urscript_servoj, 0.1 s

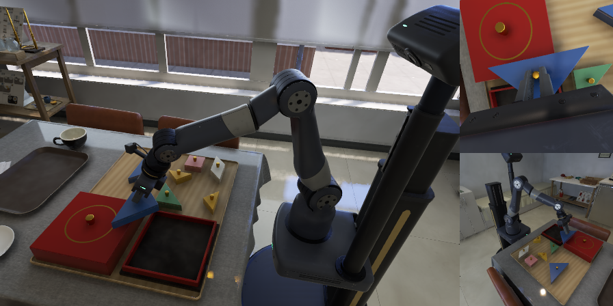R joints -20 29 79 -11 45 23, 599 161 887, 48 2 -88, 5 -100 0, 13. Torso joints 327. Base. Camera 246 721 1496, 12 -80 -58, -98 -18 4
servoj([-0.3452, 0.5011, 1.3832, -0.2001, 0.7858, 0.3992])
rq_move(225)
set_torso([0.327])
set_base([0.000, 0.000, 0.0000])

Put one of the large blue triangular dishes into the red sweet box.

servoj([-0.4425, 0.4581, 1.4508, -0.2595, 0.7841, 0.5302])
rq_move(254)
set_base([0.000, 0.000, 0.0005])
